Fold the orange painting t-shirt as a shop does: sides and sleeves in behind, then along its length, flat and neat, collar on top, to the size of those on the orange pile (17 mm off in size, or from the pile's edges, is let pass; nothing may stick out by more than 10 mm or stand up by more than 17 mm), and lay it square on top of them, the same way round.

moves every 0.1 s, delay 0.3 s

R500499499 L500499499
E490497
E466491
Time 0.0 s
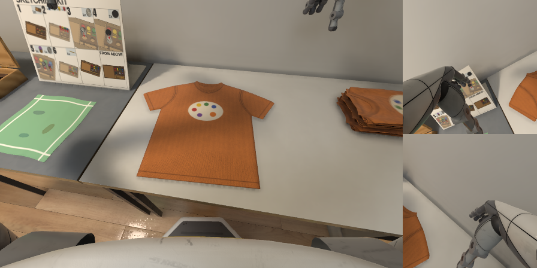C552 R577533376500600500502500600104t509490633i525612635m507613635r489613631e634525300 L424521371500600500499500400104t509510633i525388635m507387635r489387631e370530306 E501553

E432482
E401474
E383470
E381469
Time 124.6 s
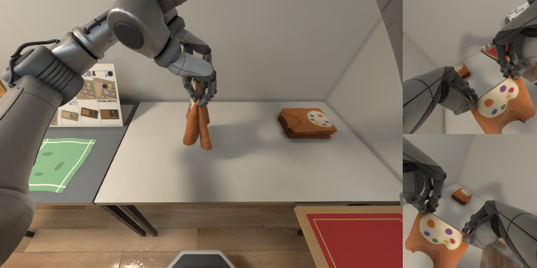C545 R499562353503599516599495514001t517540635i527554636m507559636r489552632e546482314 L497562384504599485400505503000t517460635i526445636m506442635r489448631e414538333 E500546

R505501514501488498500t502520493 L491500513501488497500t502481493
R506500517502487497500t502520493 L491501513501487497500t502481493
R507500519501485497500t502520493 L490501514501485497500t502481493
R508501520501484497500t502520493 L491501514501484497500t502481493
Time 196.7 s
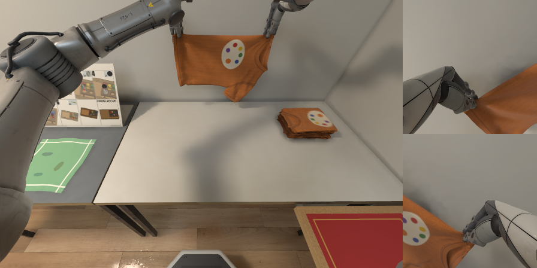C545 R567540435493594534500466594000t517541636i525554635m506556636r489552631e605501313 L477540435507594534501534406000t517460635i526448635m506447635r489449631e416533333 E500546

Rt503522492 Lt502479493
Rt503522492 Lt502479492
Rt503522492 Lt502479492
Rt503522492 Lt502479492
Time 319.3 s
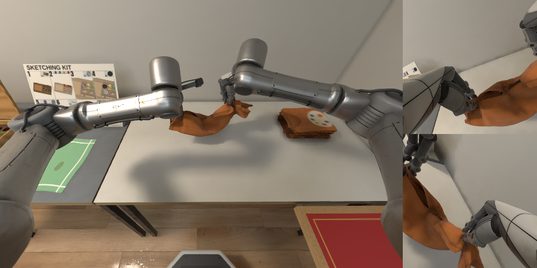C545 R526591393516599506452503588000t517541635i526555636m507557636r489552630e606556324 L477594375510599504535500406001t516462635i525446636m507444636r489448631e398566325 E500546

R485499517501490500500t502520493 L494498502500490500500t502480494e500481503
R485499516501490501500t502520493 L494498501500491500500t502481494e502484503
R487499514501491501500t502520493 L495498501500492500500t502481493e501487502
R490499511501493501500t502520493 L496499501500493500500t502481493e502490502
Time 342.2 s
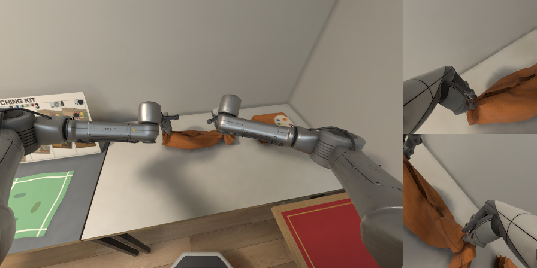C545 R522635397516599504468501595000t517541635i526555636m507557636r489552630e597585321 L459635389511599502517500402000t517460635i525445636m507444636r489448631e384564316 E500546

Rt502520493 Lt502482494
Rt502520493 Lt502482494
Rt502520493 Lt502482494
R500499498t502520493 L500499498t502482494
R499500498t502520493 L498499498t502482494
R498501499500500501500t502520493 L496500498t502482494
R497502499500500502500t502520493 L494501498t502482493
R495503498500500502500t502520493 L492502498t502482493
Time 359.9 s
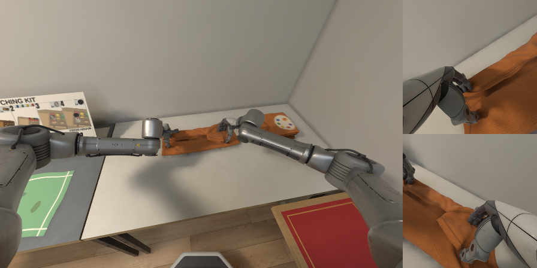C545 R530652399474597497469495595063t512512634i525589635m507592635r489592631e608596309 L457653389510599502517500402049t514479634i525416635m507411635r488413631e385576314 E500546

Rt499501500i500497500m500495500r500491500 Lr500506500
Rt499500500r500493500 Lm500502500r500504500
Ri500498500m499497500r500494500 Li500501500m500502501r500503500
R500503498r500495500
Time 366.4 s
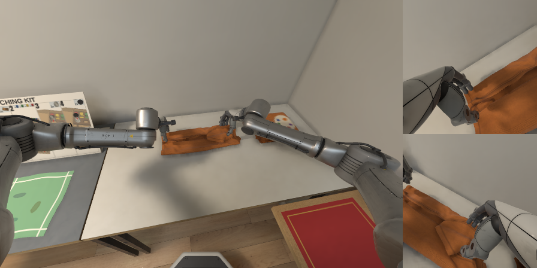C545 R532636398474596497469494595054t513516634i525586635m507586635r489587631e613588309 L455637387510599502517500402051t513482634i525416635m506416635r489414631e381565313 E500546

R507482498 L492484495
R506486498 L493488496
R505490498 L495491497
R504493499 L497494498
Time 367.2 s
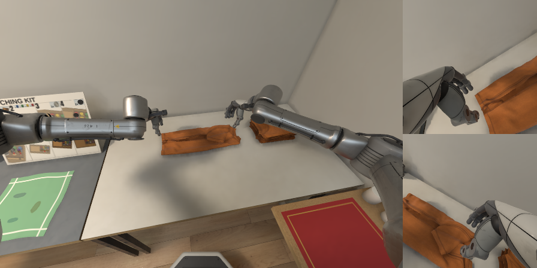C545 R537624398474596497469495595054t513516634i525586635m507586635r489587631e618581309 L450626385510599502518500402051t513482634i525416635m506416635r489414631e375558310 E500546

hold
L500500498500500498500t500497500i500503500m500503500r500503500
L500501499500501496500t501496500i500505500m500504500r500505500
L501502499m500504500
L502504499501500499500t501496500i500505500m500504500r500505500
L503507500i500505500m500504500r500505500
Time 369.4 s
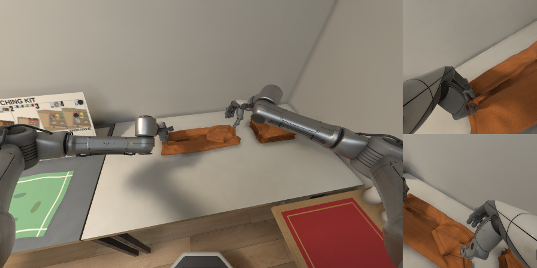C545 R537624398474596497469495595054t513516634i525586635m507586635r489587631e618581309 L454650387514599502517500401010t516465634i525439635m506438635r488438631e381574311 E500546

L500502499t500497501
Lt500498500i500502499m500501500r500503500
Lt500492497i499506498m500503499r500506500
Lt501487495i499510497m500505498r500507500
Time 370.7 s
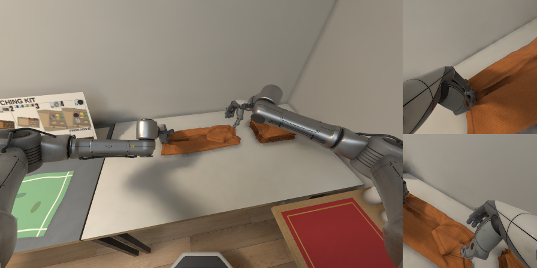C545 R537624398474596497469495595054t513516634i525586635m507586635r489587631e618581309 L454653387514599502517500401000t518455632i525444635m506444634r488447631e382576311 E500546

L500503499r500501500
L500503499
L500504499t500501500
hold
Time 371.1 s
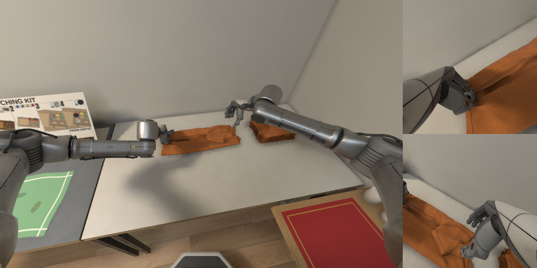C545 R537624398474596497469495595054t513516634i525586635m507586635r489587631e618581309 L454654387514599502517500401000t517457634i525445635m506445633r489448631e382576311 E500546

hold
L500504498
Lt500501500
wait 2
L500500499t499502501i500499501m500496503r500498501
L500500498t497515503i502484504m501482505r500482505
L500498497t494537503i502462504m501463506r500458505
L499494497500499500500t492548499i500449499m500451503r500448501
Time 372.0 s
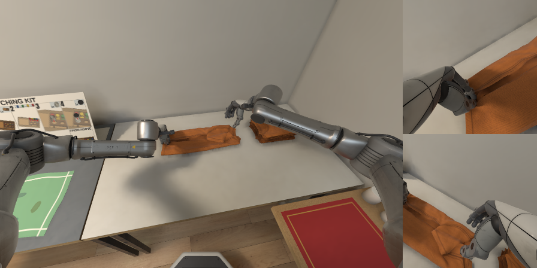C545 R537624398474596497469495595054t513516634i525586635m507586635r489587631e618581309 L454654387514599502517500401000t517458634i525445635m506445633r489449631e382577311 E500546

L499490498t494540495i498461496m499460499r500458497
L500486498i498480496m499470495r501478495
L500483497t499507498m500487497r500489496
L499483497t500499500m500497499r500495498
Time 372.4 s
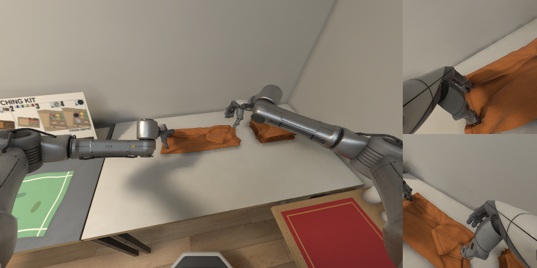C545 R537624398474596497469495595054t513516634i525586635m507586635r489587631e618581309 L454652387514599502518500402081t510499636i526399638m507403639r488402636e382576311 E500546

L499485497
L500489498
L500492499
L500495499
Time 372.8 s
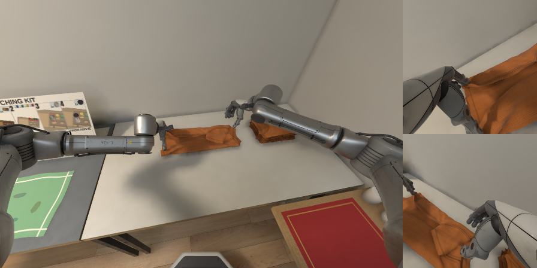C545 R537624398474596497469495595054t513516634i525586635m507586635r489587631e618581309 L454644386514599502518500402104t509510633i525390635m506386635r489386631e380572310 E500546

L500497499
hold
hold
hold
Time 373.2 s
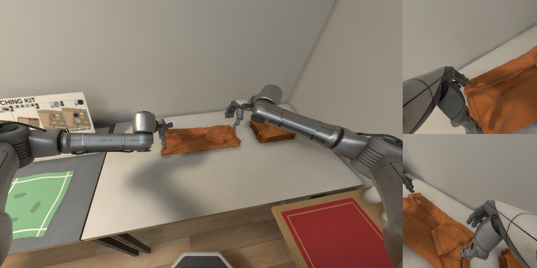C545 R537624398474596497469495595054t513516634i525586635m507586635r489587631e618581309 L454642385514599502518500402104t509510633i525390636m506387635r489386631e379570310 E500546

hold
L500501500
L499502502e503499503
L499504503
L499506504
L499509504
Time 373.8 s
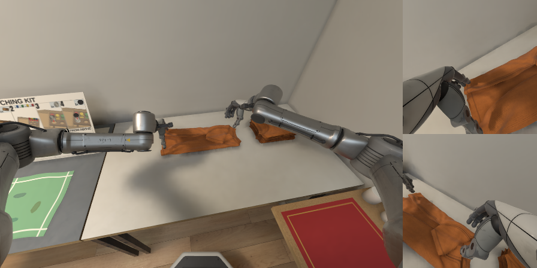C545 R537624398474596497469495595054t513516634i525586635m507586635r489587631e618581309 L454643386514599502518500402104t509510633i525390636m506387635r489386631e379570310 E500546

L499511503
L500512502
L500511501
L500510500
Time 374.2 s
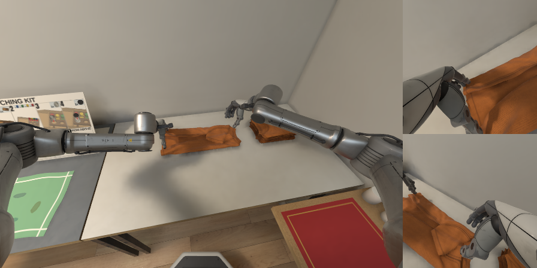C545 R537624398474596497469495595054t513516634i525586635m507586635r489587631e618581309 L454647388514599502518500402104t509510633i525390636m506387635r489386631e381572311 E500546

L500507499
L500504499
hold
hold
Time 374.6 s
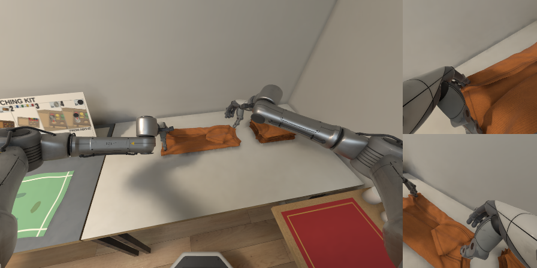C545 R537624398474596497469495595054t513516634i525586635m507586635r489587631e618581309 L454651389514599502518500402104t509510633i525390636m506387635r489386631e382575311 E500546

hold
Lt501493501i500501500m500504500r500505500
Lt502490501i500505500m500508500r500508500
Lt502488501i500507500m500510500r500510500
Lt502489500i500505498m500510500r500510500
Lt502490500m500510500r500511500
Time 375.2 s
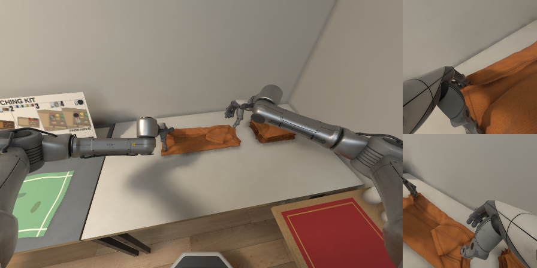C545 R537624398474596497469495595054t513516634i525586635m507586635r489587631e618581309 L454652389514599502518500402103t509508633i525391636m506388635r489388631e382576311 E500546

Lt502490500i500504499m500511500r500511500
Lt501495500i500507500m500511500r500511500
Lt501496500i501510500m500505500r500506500
Lt501497500i501505500m501505500r500504500
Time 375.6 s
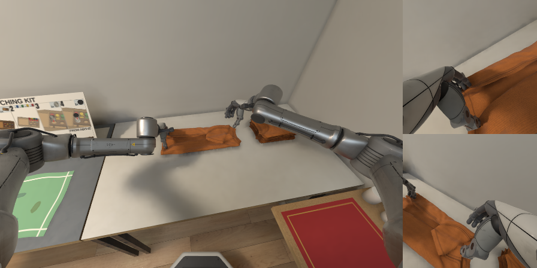C545 R537624398474596497469495595054t513516634i525586635m507586635r489587631e618581309 L454652389514599502518500402074t512492634i524400635m506402635r489403631e382576311 E500546

Li500505500
Li500502500m500501500r500503500
Lt500492500i499506500m500502500r500504500
Lt501486498i499509499m500504499r500504500
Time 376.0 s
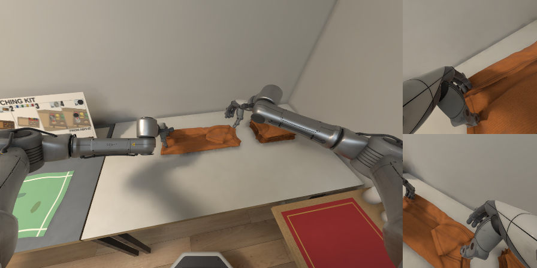C545 R537624398474596497469495595054t513516634i525586635m507586635r489587631e618581309 L454652389514599502518500402060t513486634i525409635m507411635r489412631e382576311 E500546

Lt501485498i499510499m500506499r500504500
Lt499506500i501498500m500499500r500497500
Li501494501
Lm500497501
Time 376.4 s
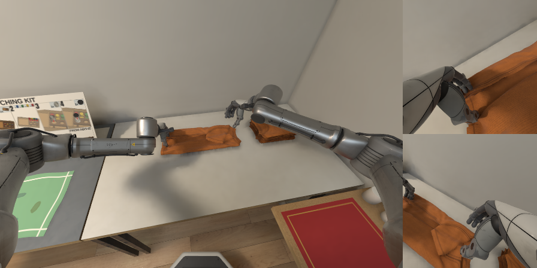C545 R537624398474596497469495595054t513516634i525586635m507586635r489587631e618581309 L454652389514599502518500402043t514476633i524418635m507415635r489416631e382576311 E500546

hold
hold
L500498499
L500497499
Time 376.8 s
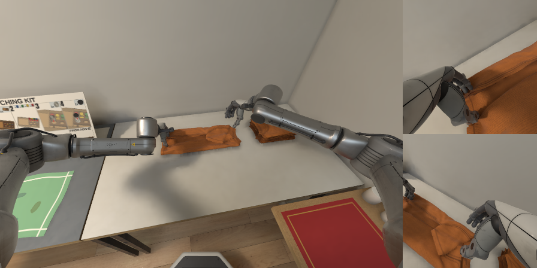C545 R537624398474596497469495595054t513516634i525586635m507586635r489587631e618581309 L454652389514599502518500402055t513484634i525413636m507413635r489413631e382576311 E500546

L500495499
L500493498
L500491498
L500490497
L500489495499500500500
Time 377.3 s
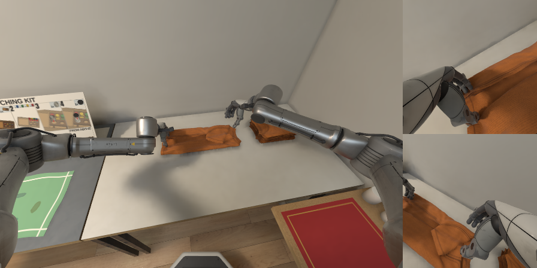C545 R537624398474596497469495595054t513516634i525586635m507586635r489587631e618581309 L454651389514599502518500402055t513484634i525413636m507413635r489413631e382575311 E500546

L501488494
L501491495499500500500
hold
L500498499
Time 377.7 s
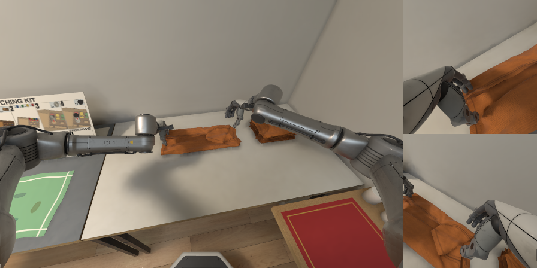C545 R537624398474596497469495595054t513516634i525586635m507586635r489587631e618581309 L454647387514599502518499402055t513484634i525413636m507413635r489413631e380572311 E500546

hold
hold
hold
L501494495499500499500t500497500i500503500m500503500r500502500
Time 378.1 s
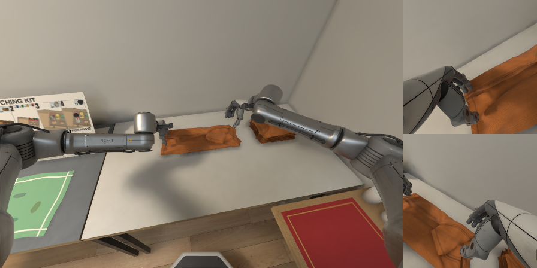C545 R537624398474596497469495595054t513516634i525586635m507586635r489587631e618581309 L454645387514599501518498402055t513484634i525413636m507413635r489413631e380572311 E500546

L501490490497500499500t501494501i500506500m500506500r500506500
L502490487t501491501i500509500m500509500r500509500
L502492486498500500500t502490500i500510500m500510500r500510500
L502495485497500500500t502489500i500511500m500511500r500511500e498494500
L502497485497501499500t502489500i500511500m500511500r500511500e498494500
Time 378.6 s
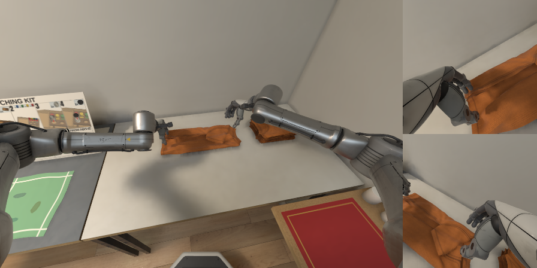C545 R537624398474596497469495595054t513516634i525586635m507586635r489587631e618581309 L454642384515599499518496402047t513481634i525418636m507418635r489417631e379570310 E500546

L502499485497500499500t500499499i500502499m500501499r500507500
L502501485497500500500t500494498i499505499m500503499r500505500
L502503485497500500500t500499500i500503500m500503500r500501500
L502505486r500501500
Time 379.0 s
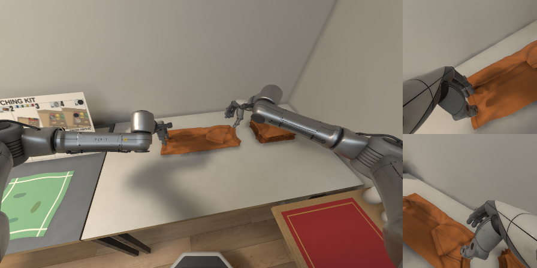C545 R537624398474596497469495595054t513516634i525586635m507586635r489587631e618581309 L455641378516599495517492402020t516467634i525431636m507431636r489431631e377568309 E500546

L502508487498500500500t500499501
L502510488497500500500t500496499i500503499m500501499
L502511490t500499500i500501500m500501500
L501511492499500499500i500499500
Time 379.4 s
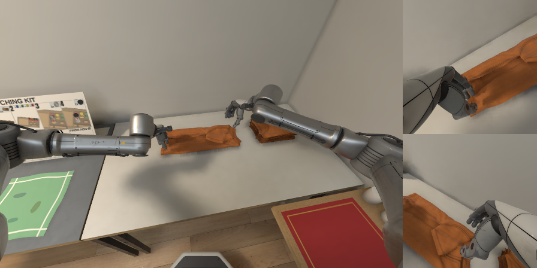C545 R537624398474596497469495595054t513516634i525586635m507586635r489587631e618581309 L456643372516598492517489402016t516466634i525434635m507434635r489433631e376569308 E500546

L501511494t500501501
L500510496i500499500
L500508497
L500507498e503501502
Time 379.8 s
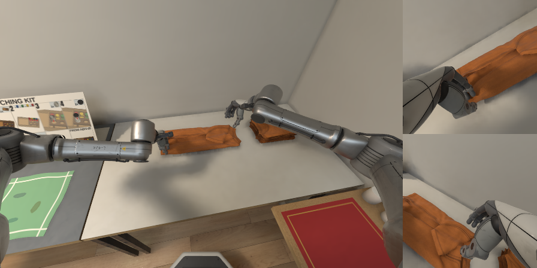C545 R537624398474596497469495595054t513516634i525586635m507586635r489587631e618581309 L457648368517598489517486403014t516465634i525435635m507435635r489433631e376573307 E500546

L501505498m500499500e503500503
L501502499e503502502
Le502502501
hold
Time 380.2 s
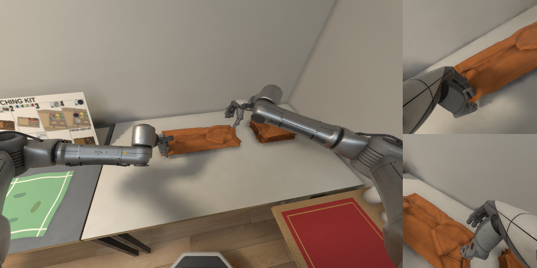C545 R537624398474596497469495595054t513516634i525586635m507586635r489587631e618581309 L457652367517598489517486403014t516465635i525434635m507435635r489433631e377574307 E500546

hold
L500500499
L500502499
L500503499i500500501m500499501
L500503498
